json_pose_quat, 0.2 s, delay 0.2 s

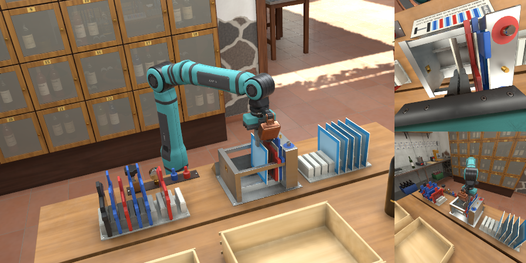R 484 341 1073, 1 -5 -100, -20 98 -6, 2. Base. Camera 1771 101 1829, -89 1 -46, 7 99 -12
{"arm": {"position": [0.484, 0.341, 1.073], "rotation": [0.003, -0.102, 0.994, -0.028], "gripper": 0.002}, "base": [0.000, 0.000, 0.000]}

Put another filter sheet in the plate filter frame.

{"arm": {"position": [0.484, 0.341, 1.072], "gripper": 0.020}}
